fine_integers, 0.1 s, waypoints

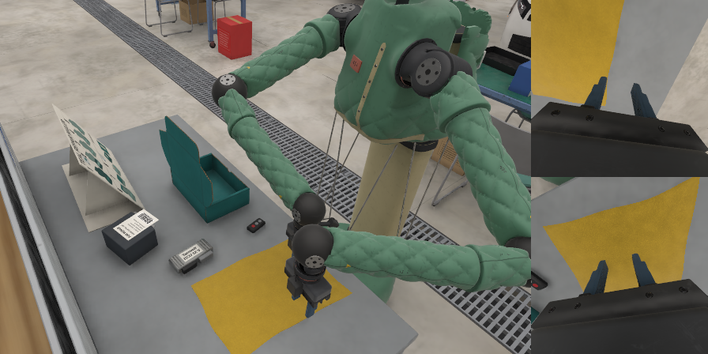R 562 374 54, 0 0 -100, -11 99 0, 44. L 661 545 141, 0 -1 -100, -13 99 -1, 44. Base. Camera 987 960 939, -35 -70 -63, -90 42 4
56183,37409,5427,-1713,31360,-77,4400,66132,54542,14124,2020,-31308,97,4400,0,0,0

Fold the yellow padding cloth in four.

56322,37347,5362,-1710,31374,-72,4400,69420,50984,12475,2021,-31302,51,4400,-23,59,17
